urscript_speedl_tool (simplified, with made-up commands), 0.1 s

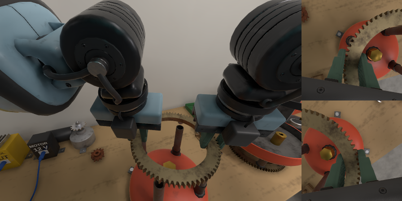R 134 215 183, 2 97 24, 99 1 -11, 23. L -32 212 203, 5 95 30, 99 -1 -13, 23. Base. Camera 435, 0 50 86, 100 0 0

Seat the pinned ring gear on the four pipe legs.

right: speedl(in_tool([-0.012, -0.003, 0.025, 0.00, 0.00, 0.00]), a=5)
right: rq_move(253)
left: speedl(in_tool([-0.011, -0.003, 0.021, 0.00, 0.00, 0.00]), a=5)
left: rq_move(255)
set_base([0.000, 0.000, 0.00])
